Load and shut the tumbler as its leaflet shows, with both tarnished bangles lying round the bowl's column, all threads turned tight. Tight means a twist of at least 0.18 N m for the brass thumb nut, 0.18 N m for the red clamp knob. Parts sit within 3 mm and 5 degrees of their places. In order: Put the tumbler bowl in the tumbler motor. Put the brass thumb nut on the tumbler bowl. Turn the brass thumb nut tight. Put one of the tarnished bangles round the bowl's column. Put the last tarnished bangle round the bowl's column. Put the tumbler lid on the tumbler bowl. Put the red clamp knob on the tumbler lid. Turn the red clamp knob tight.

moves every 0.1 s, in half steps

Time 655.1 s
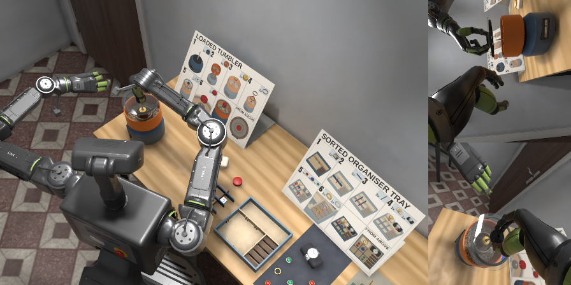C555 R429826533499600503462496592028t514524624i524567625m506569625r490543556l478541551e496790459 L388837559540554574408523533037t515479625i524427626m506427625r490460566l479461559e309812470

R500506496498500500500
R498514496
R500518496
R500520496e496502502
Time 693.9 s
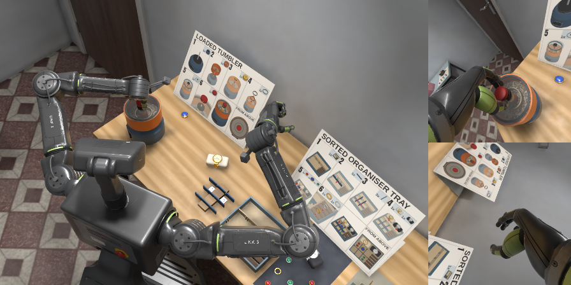C555 R554791474577555533461499592045t515516624i524577625m506577626r490540566l479539560e554792373 L429834533500600503549503413037t515479624i524427626m506427625r490459563l478461557e362783506

L498498498498390502500r500500502l501500502e611418476
L498496498498412502500r500500502l501500502e587440473
L498496500500440500500r500500502
L496498500500472500500e526490495
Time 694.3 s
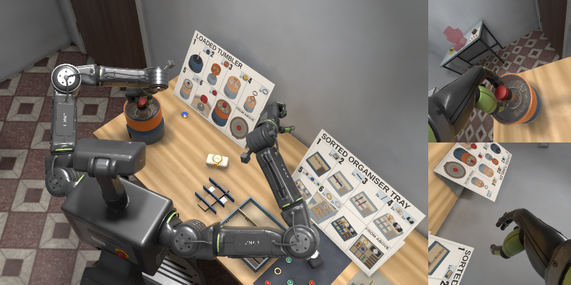C555 R554791474577555533461499592045t515516624i524577625m506577626r490540566l479539560e554793373 L429834533497600502588504453037t515479624i524427626m506427625r490459565l479461559e380770502

hold
hold
hold
Lt500496500i500506500m500505500r500501500
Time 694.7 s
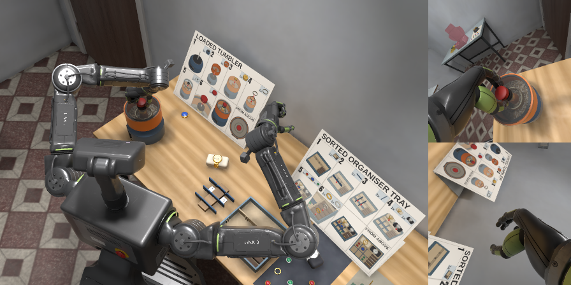C555 R554791474577555533461499592045t515516624i524577625m506577626r490540566l479539560e554792373 L428834532497600502589504454036t515479624i524427626m506427625r490459566l479461559e381770502

L500500498500504500500
L500500498500524500500t500496500i500506500m500505500
L500498498500550498500t500501500i500503499m500501499
L500498498500582498500t500496499i500505499m500503499
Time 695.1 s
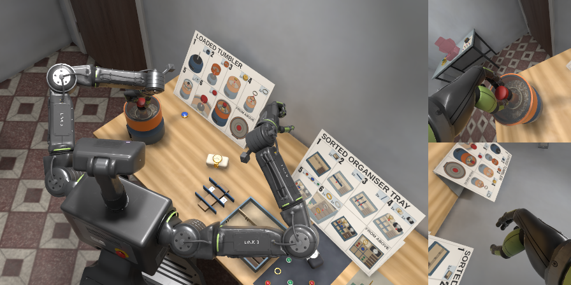C555 R554791474577555533461499592045t515516624i524577625m506577626r490540566l479539560e554792373 L429834533498600502574503433031t515476624i524430626m506430625r490460566l479461559e377769502

L500498496500606500500t501492498i499506498m500505498r500500497l500500497e407504491
L498496496500616500500l501500497
L498496496502618500500r500500497e381534486
L498496496502616500500r500500497l501499498
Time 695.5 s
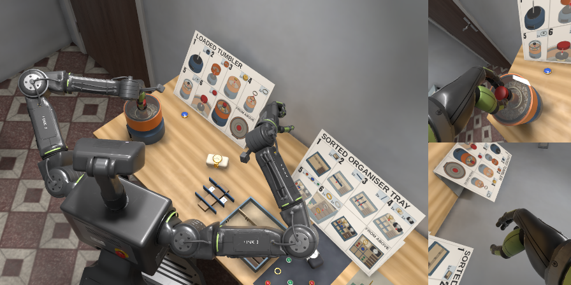C555 R554791474577555533461499592045t515516624i524577625m506577626r490540566l479539560e554793373 L429834532499600502509502400029t515475624i524431625m506430625r490460563l479461556e356773500

L498496496502614500500t500493499l500500498
L496494496502602500500r500500497l500500498e413556479
L496494496502592500500m500504499r500499497l500500498
L496496496502588500500
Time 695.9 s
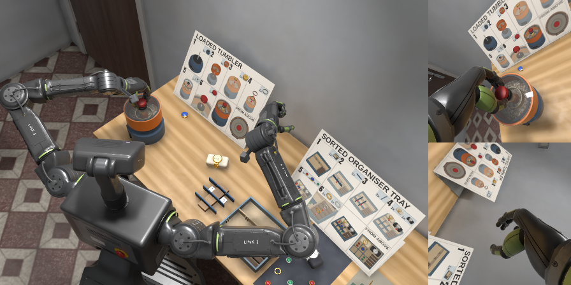C555 R554791474577555533461499592045t515516624i524577625m506577626r490540566l479539560e554793373 L429835532501600502431502428029t515475624i524431625m506430625r490460559l479460553e337785496

L496496498500584498500r500499498l500499498
L496496498500582498500e490544509
L496496498500584500500e507554522
L496498498500588500500r500499499l500499499e526558533
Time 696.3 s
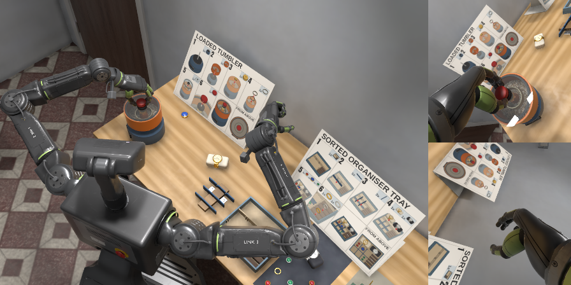C555 R554791474577555533461499592045t515516624i524577625m506577626r490540566l479539560e554793373 L428834532503600500402503482029t515475624i524431625m506430625r490459557l478459552e334795497

L496498498500592500500e540556538
L496498498500584500500
L498498496500566500500t500495499
L498498496500522500500t500498500i500502500m500502500
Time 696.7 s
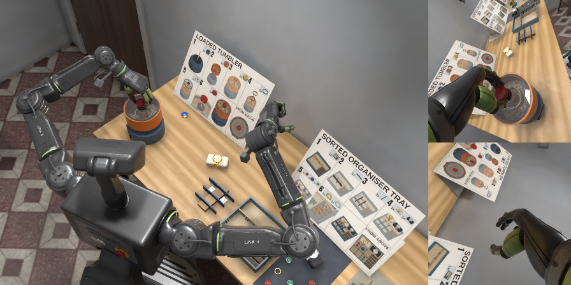C555 R554791474577555533461499592045t515516624i524577625m506577626r490540566l479539560e554793373 L428834532503600499406504534030t515475624i524431625m506430625r490458557l478459551e343803504

L498498496500474500500t500501500i500499500m500499500
L498496496500436500500t501502500i500496500m500497500
L498498498500414500500t501502500m500497500e452484468
L500498500500408500500
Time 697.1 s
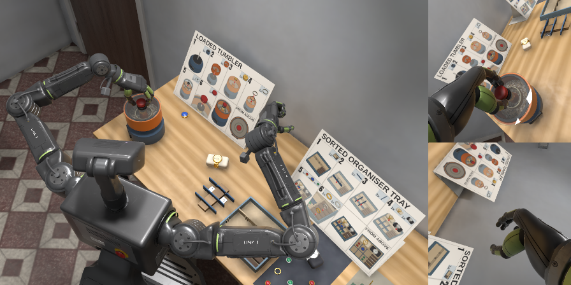C555 R553791474577555533461499592045t515516624i524577625m506577626r490540566l479539560e554793373 L428834531503600500401503486036t515477624i524427625m506426626r490458557l478459551e337801500

L502496498500410498500
L504496498500412498500
L504498498500410498500t500501500m500501500r500501502l500501501e512472501
L504498498500408500500r500500504l500500503
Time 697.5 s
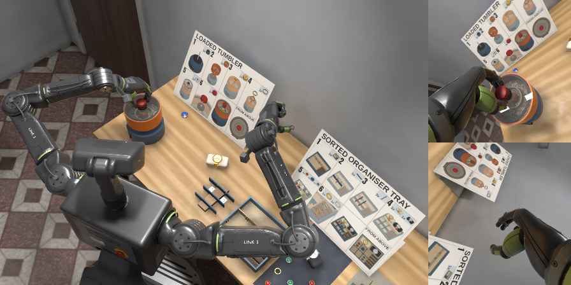C555 R554791474577555533461499592045t515516624i524577625m506577626r490540566l479539560e554793373 L428834532502600502431503428036t515478624i524427625m506426626r490459558l478459552e335797498

L502496498500404500500t500501500r500501503l500501503e549452517
L504498498500394500500t500501500r499499504l501503504
L502498500500384500500r499500504l501502504
L502500502498382500500l501501503e612452530
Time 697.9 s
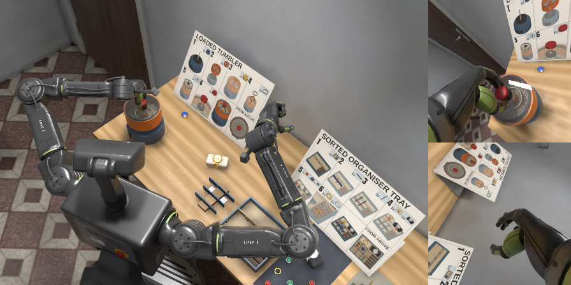C555 R554791474577555533461499592045t515516624i524577625m506577626r490540566l479539560e554793374 L429834532501600503504503400037t515479624i524427625m506427626r490459563l479461557e349787504

L502500500498382500500r500500502e619442516
L502500498498382502500r500500502l500500502e622422494
L498498498498388502500t500495500i500505500m500506499r500501502e615426480
L498496500500406502500e589452483
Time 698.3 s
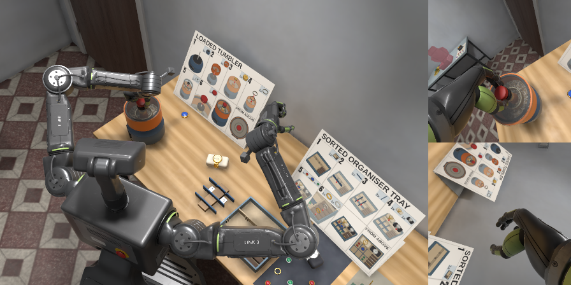C555 R554791474577555533461499592045t515516624i524577625m506577626r490540566l479539560e554793374 L429834533498600502576503435032t515477624i524429626m506429626r490459566l478461559e373773504

L498498498498440500500i500505500m500503500e557472487
L498498498498492500500t500500499i500501500
L498498496500542500500t501496499i499503499m500504498r500500499
L498498496500584500500t501492499i499505499m500506498r500500497l501500497
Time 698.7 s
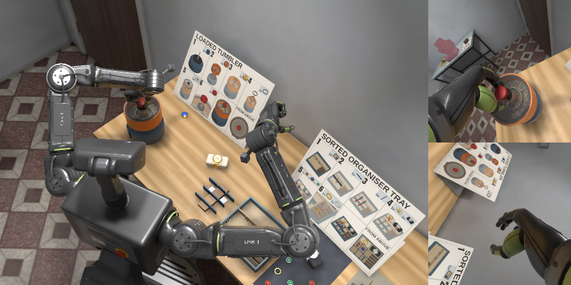C555 R554791474577555533461499592045t515516624i524577625m506577626r490540566l479539560e554793373 L429834533497600502573503432030t516475624i524430626m506429625r490460565l478461559e377769502

L498498496500608500500t500492499
L498496496500616500500r500500497
L498496496502618500500r500500497l501499497e381538486
L496496496502618500500t499493498
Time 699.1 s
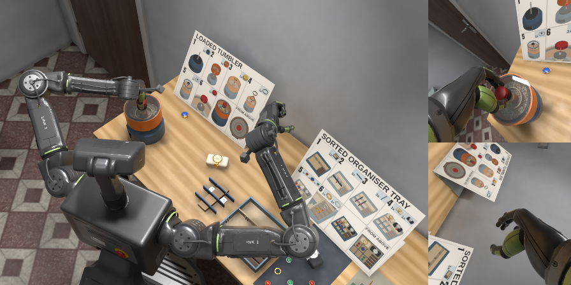C555 R554791474577555533461499592045t515516624i524577625m506577626r490540566l479539560e554793373 L429834532500600503496503400029t516475624i524431626m506430626r490460561l479461555e355774500

L496496496502612500500r500500497l501499498
L496496498502602498500r500499497l500500498e415556478
L496496498500592498500
L496496498500586500500r500499497l500499498
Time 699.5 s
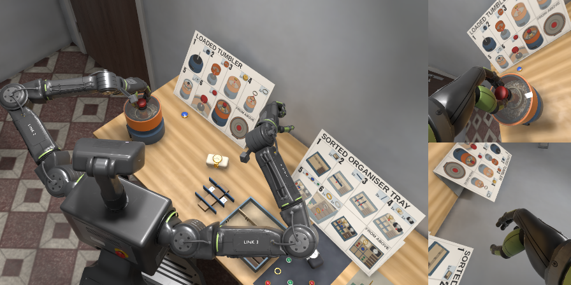C555 R554791474577555533461499592045t515516624i524577625m506577626r490540566l479539560e554793373 L429835531501600502430502429029t515475624i524431626m506430626r490459558l479460553e337786496

L496496500500582500500
L496496500500582498500
L496496500500584498500r500499499l500499499e505552520
L496496500500588498500e524564533
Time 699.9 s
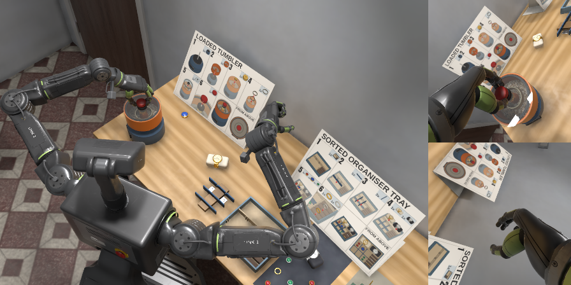C555 R554791474577555533461499592045t515516624i524577625m506577626r490540566l479539560e554793373 L428834531502600501403503476030t515475624i524431626m506430626r490459557l479459551e335794498

L494498500498590500500e540558538
L496498500498582500500
L498498498498564500500t499495499i500504499m500504499r500499499
L498498498500518500500t500498500i500501500m500502500r500499500
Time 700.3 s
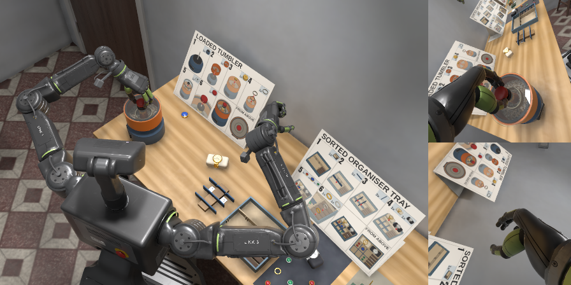C555 R554791474577555533461499592045t515516624i524577625m506577626r490540566l479539560e554793373 L428834532503600499406503535030t515475624i524431626m506430626r490457556l478458551e343803504

L498498498500468500500t500501500i500499500m500499500r500501500
L498496498498432500500t500503500i500496500m500497500r500501500e459486474
L498496498498414500500m500497500
L500496498500408498500t500502500
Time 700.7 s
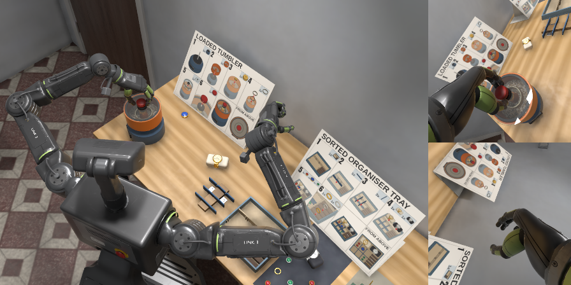C555 R553791474577555533461499592045t515516624i524577625m506577626r490540566l479539560e554793373 L428834532502600500401502484036t515478624i524427626m506426626r490458556l478458551e337800500

L502498496500410498500
L502498496500412498500i500499500r500500501l500500501e498476492
L504498498500410500500m500501499r500501502l500501504
L504496500500408498500t500501500i499500500r500501506l500501503
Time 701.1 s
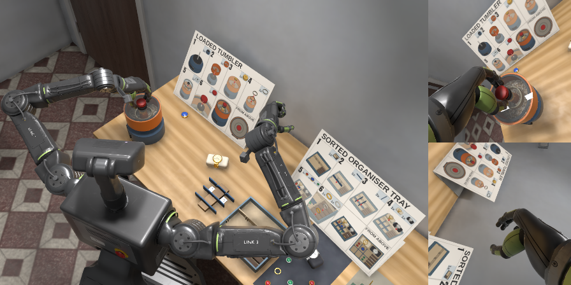C555 R554791474577555533461499592045t515516624i524577625m506577626r490540566l479539560e554793373 L428834531502600502432503427037t515478624i524426626m506427626r490459558l478459553e335796498

L504498500500404498500r500501504l501502505e551454519
L504498500498396500500i500501500
L502498500498390500500r500500502l501501504
L502500500498384500500l500500502e612452528
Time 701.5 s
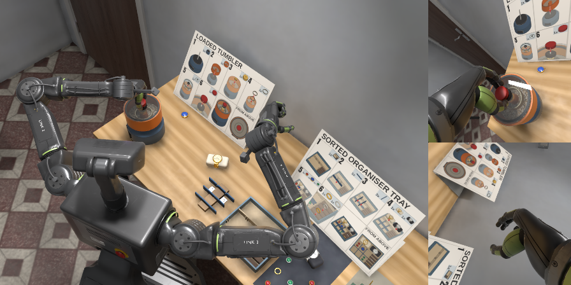C555 R554791474577555533461499592045t515516624i524577625m506577626r490540566l479539560e554793373 L429834532501600503503503400037t515479624i524427626m506427625r490460562l479461558e349787504

L502500500498382502500r500500502l500500502e619442516
L500500500498380502500r500500502e626420493
L498498500498388502500e613428482
L498494498498408502500r500500502e589452481
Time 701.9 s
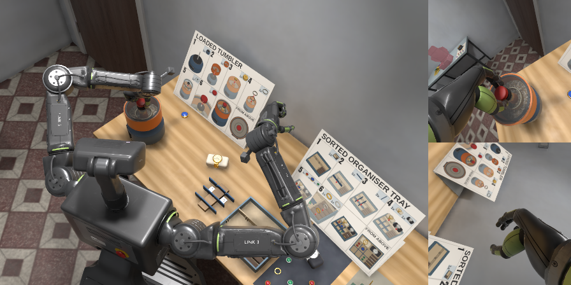C555 R554791474577555533461499592045t515516624i524577625m506577626r490540566l479539560e554792373 L429834533498600502571503429037t515479624i524427626m506427625r490460564l479461559e373773503

L498496498498434500500
L496498500500466500500
Lm500501500
hold
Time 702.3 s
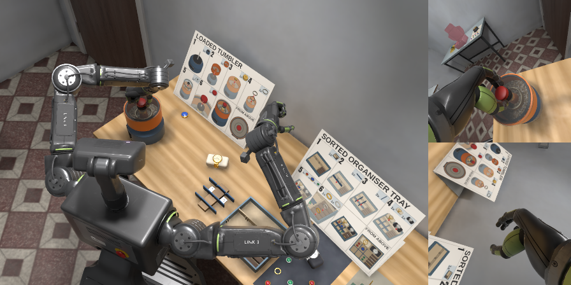C555 R554791474577555533461499592045t515516624i524577625m506577626r490540566l479539560e554793373 L428834533497600501589503454037t515479624i524427626m506427625r490460566l479461559e381771503

L498498498500500500500
Lt500496500i500506500m500505500
L500500498
L498502498500506500500t500496500i500506500m500502500
L500500498500528500500t500497500i499501499m500499499e486492495
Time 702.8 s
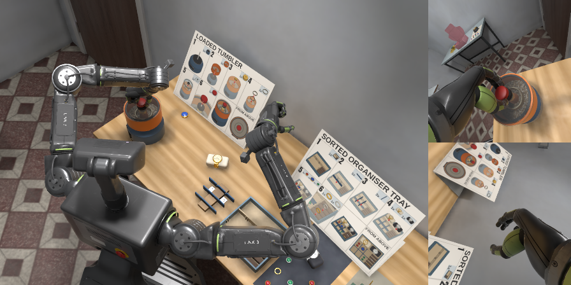C555 R554791474577555533461499592045t515516624i524577625m506577626r490540566l479539560e554793373 L428834533497600502588504453031t515476624i524431626m506429626r490460566l479461559e381771503

L500500496500554500500i499504499m500503499
L500498496500584500500t500494499i499506499m500506499r500500497l500500498
L498498498500606500500i499508499l501500497e407504491
L498498496500618500500t500494499r500500497
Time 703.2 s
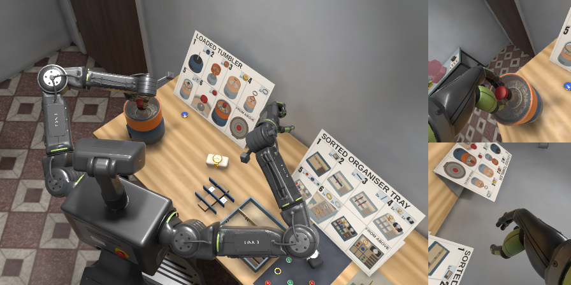C555 R554791474577555533461499592045t515516624i524577625m506577626r490540566l479539560e554793373 L429834532498600502549503413029t515475624i524431626m506430625r491460563l479461557e368770501

L498496494502618500500i499506499r500500497l501499497
L498496496502616498500e381550482
L498498496500612500500r499500497l500500498
L496496496500602500500t501493498r499500497l500500498
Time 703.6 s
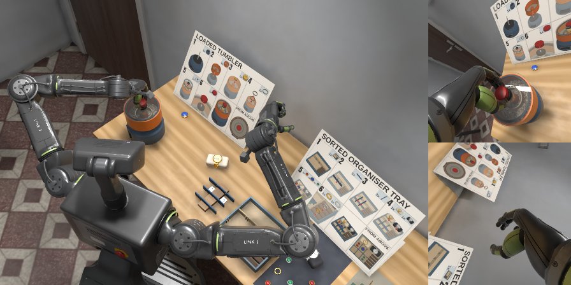C555 R553791474577555533461499592045t515516624i524577625m506577626r490540566l479539560e554792373 L429835532500600503466502406029t515475624i524432626m506430626r490460560l479460555e344780498

L496498496500594498500
L496498496500588498500r500499498l500499498
L496498498500584498500e474532493
L496498498500582500500e492536506
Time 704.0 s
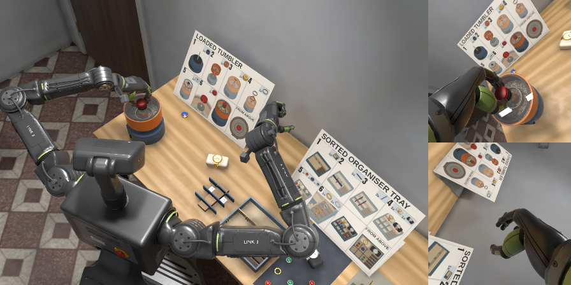C555 R554791474577555533461499592045t515516624i524577625m506577626r490540566l479539560e554793373 L429835532502600502415503447029t515475624i524432626m506430626r490459558l479459552e334789496

L496498498500582500500r500499499l500499499e507554522
L496498498498588500500e524562533
L496498498498592500500e542558540
L496500498500582500500r500499499
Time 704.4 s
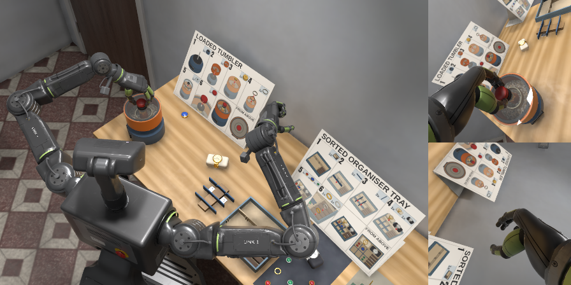C555 R554791474577555533461499592045t515516624i524577625m506577626r490540566l479539560e554793373 L428834532503600500400503509029t515475624i524432626m506430626r490458557l478458551e339801502

L496500496500564500500t500495499i500504499m500504499
L496498496500518500500t500498500i500502500m500501500
L496498496500468500500t500501500i500499500m500499500r500501501
L496498496500432502500t501502500i500496500m500497500
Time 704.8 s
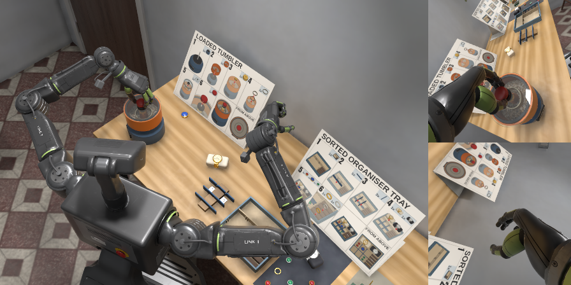C555 R554791474577555533461499592045t515516624i524577625m506577626r490540566l479539560e554793373 L428834532503600499404504529030t514476624i524432626m506429626r490458556l478458551e341803503

L498498498500412500500t501503500i500496500m500497500e456482470
L500498500500406498500t501502500
L502498500500408498500
L502498500500412500500
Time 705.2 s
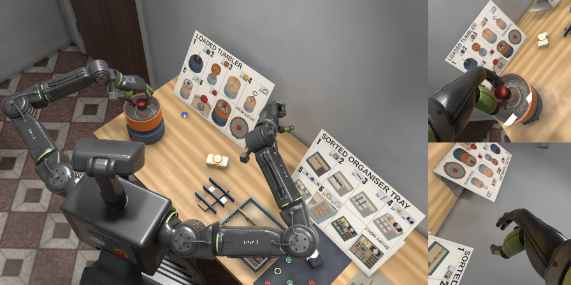C555 R553791474577555533461499592045t515516624i524577625m506577626r490540566l479539560e554792373 L428835531502600501408502460037t515478624i524427626m506426626r490459557l478458551e334800498

L504496498500412500500i499500500
L504496498500408498500e533466512
L504496498502402498500i500498500r500500501l500501501e551448517
L504498498500394500500i500499499m500501499r500501504l500500503
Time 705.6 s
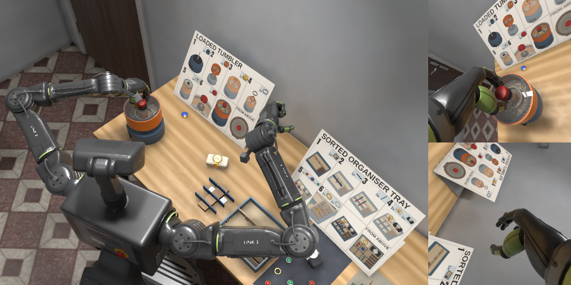C555 R554791474577555533461499592045t515516624i524577625m506577626r490540566l479539560e554793373 L428835532502600502454503411037t515478624i523427626m506426626r490459557l478459552e340793500

L502498500500386500500t500501500l500501503
L502500502498382500500i500501499r500502503l501503504e614456530
L502500500498380502500r500500505l501502503e621442516
L502500498498380502500r500499504l501501503e624418491
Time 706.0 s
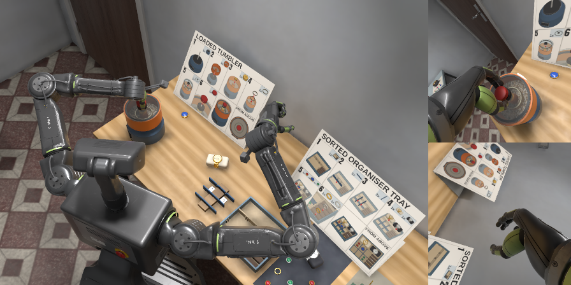C555 R554791474577555533461499592045t515516624i524577625m506577626r490540566l479539560e554793374 L429835532499600503537503407037t515479624i523427625m506427625r490461562l479461556e362782506

L498498498498388502500t500496500i500504500m500505500r500499504l500500504e613416476
L496494498500410502500l500500503e585450482
L498496498500446500500i500504500e553474485
L498500498500498500500t500497500i500499500m500500499e511480485
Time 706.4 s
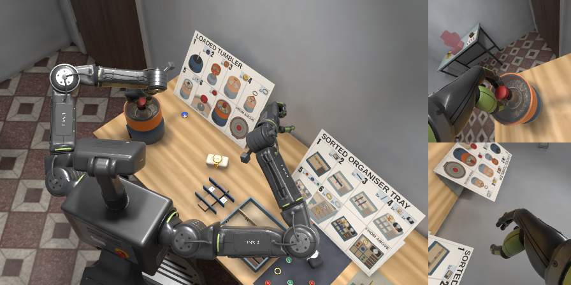C555 R554791474577555533461499592045t515516624i524577625m506577626r490540566l479539560e554793373 L429834532497600502586504449032t515476624i524429625m506429626r490460566l479461560e380770502

L498498496500548500500t500501500i500501500m500502499e471484489
L498498496500588500500t500496499i500502499m500504499r500500499l500499499
L498498498500608500500t500493499i499505499m500506499r500500497l501500497
L498498498500616500500l501500497
